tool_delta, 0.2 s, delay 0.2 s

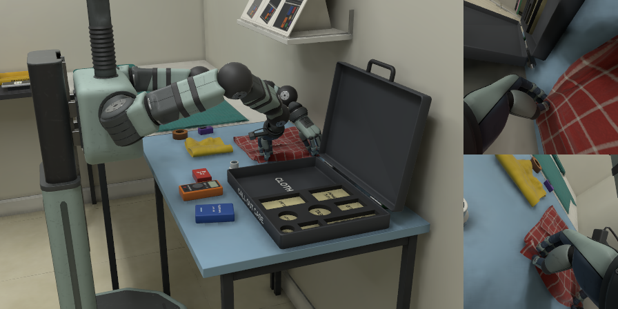R 93 673 1662, 5 100 3, -27 -2 96, 1, tips 13 36 101, 18 49 104, 3 49 104, -11 47 102. L 247 672 1700, 22 97 10, -51 3 86, 0, tips 13 -35 102, 17 -47 104, 3 -48 104, -10 -47 102. Base. Camera 1484, -1 37 93, 100 2 0

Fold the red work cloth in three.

R501499503500500500499t501508497i499493498m500497499r500499500 L501501503499500500499t501491497i500507498m500503500r500502500 B500500500
